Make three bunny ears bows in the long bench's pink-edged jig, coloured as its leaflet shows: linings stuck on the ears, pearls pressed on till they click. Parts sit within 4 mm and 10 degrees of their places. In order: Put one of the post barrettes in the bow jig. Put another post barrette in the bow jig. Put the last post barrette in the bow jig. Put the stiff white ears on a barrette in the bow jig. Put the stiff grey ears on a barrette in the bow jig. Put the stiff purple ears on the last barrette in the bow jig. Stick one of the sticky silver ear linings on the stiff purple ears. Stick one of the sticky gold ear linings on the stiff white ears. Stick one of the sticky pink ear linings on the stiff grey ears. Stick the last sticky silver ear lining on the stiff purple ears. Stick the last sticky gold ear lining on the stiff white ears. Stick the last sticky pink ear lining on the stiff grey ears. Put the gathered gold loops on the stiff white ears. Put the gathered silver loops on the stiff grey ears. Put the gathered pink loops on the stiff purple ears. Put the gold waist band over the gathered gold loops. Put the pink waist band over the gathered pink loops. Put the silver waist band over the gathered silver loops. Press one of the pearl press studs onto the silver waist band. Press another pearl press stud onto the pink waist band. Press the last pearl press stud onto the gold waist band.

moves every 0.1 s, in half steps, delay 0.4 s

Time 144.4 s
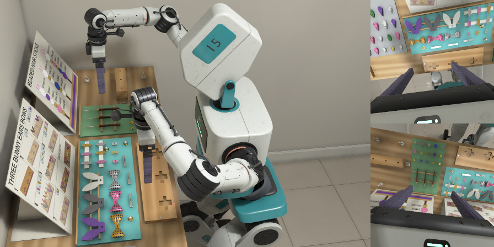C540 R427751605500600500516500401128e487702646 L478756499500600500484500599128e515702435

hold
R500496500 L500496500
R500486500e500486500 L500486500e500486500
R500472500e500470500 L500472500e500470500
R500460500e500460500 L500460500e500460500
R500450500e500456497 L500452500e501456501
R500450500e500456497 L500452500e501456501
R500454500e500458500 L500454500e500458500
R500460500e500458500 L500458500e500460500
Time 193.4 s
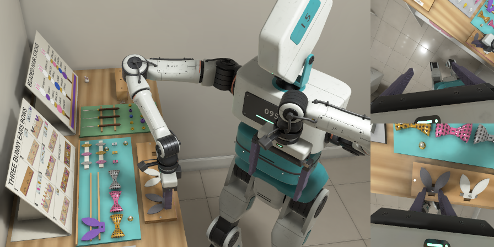C540 R495805502500600500483500599039e464708565 L568723452500600500423500563128e638668429

hold
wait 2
R499480501
R493460499
R464458480500500500503
R434470462e501482496
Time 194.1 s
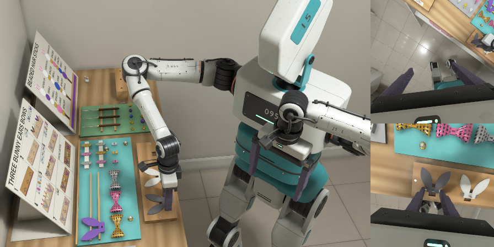C540 R495805502500600500483500599049e464708564 L568723452500600500423500563128e638668429

R415484452
R410494450
R407500450
R407500450
R407500450
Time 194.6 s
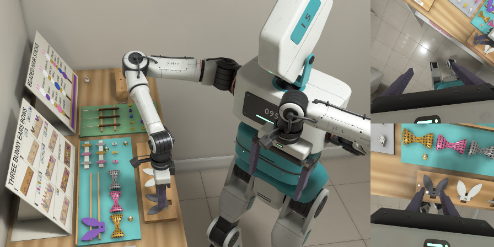C540 R487797498500600500483500599050e464705565 L568723452500600500423500563128e638668429

R408500448
R415502452
R426502459
R444508469
R464512480
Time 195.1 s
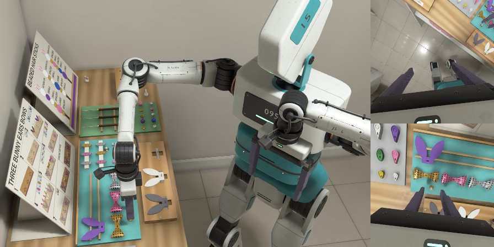C540 R459797483501600501483500599053e466708553 L568723452500600500423500563128e638668429

R481514491
R494512497
hold
hold
hold
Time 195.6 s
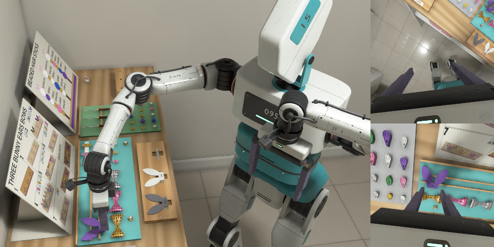C540 R444798475501600500483500599053e469712543 L568723452500600500423500563128e638668429

R500512500
R500526503
R500528503
R500520500
R501510499
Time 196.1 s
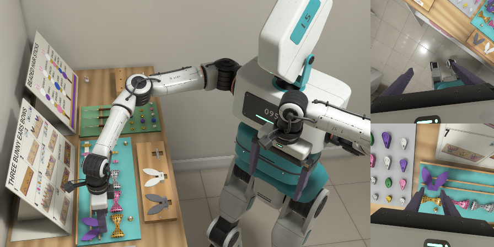C540 R443800474500600500483500599053e469713542 L568723452500600500423500563128e638668429

hold
hold
R499500501500500500460
R500500500500500500460
R500500500500500500460
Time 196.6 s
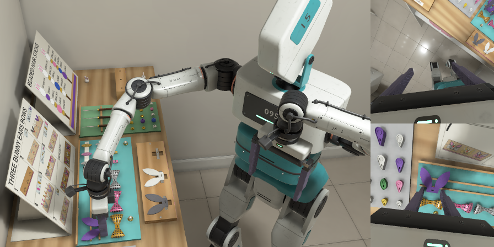C540 R443805474500600500483500599053e469716541 L568723452500600500423500563128e638668429

hold
hold
R500500500500500500490
R500500500500500500490
R500500500500500500490
hold
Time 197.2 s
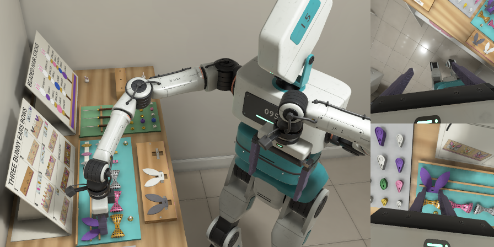C540 R443805475500600500483500599039e469716542 L568723452500600500423500563128e638668429

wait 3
R500480500e499480504
R503460508
R515454534
R530464562
R536478581
R540494591
R543500594
R545500592
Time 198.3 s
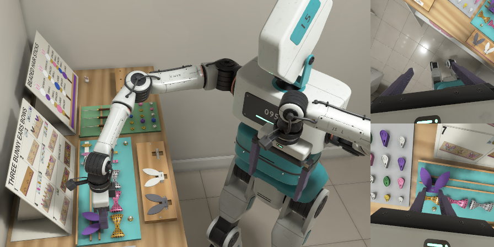C540 R445798478500600500483500599039e467710546 L568723452500600500423500563128e638668429

R543502594
R543502594
R542502592
R542502592e525508593
R542502592
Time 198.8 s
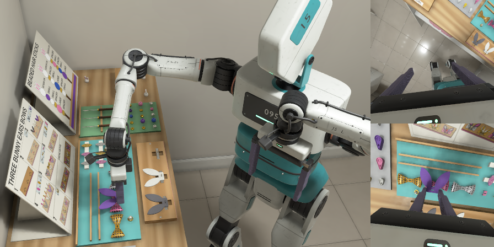C540 R456795502499600499483501599039e464706574 L568723452500600501423500563128e638668429

R543500591
R543502594
R542500592
R542500592
R542500590e584534589
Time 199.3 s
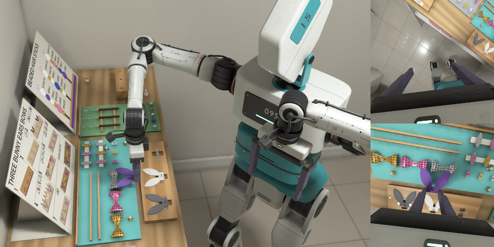C540 R468796527500600499483501599039e471709600 L568723452500600500423500563128e638668429

R539502581e587532577
R533506570e582524562
R521512550
R512516528
R506516511
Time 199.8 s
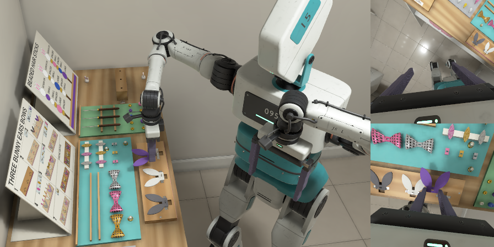C540 R479796552500600499483501599039e490718627 L568723452500600501423500563128e638668429

R500512503
R500508500
R500502500
hold
hold
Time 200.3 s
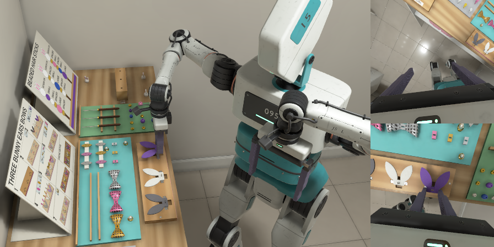C540 R485799564500600500483500599039e503721636 L568723452500600500423500563128e638668429

R500506500
R500512500
R500514500
R500512500
R500512500
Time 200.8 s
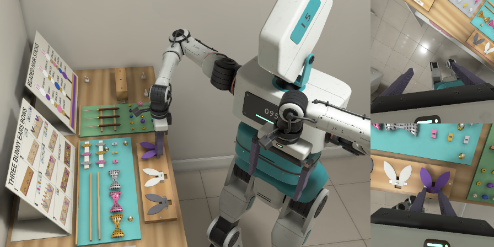C540 R485800564500600500483500599039e503721636 L568723452500600500423500563128e638668429

R500514500
R500514500
R500512500
hold
hold
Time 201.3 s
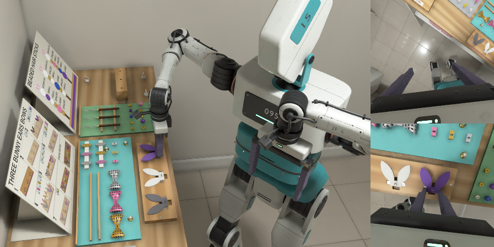C540 R485803564500600500483500599039e502721636 L568723452500600500423500563128e638668429

hold
R500502500500500500511
hold
hold
hold
hold
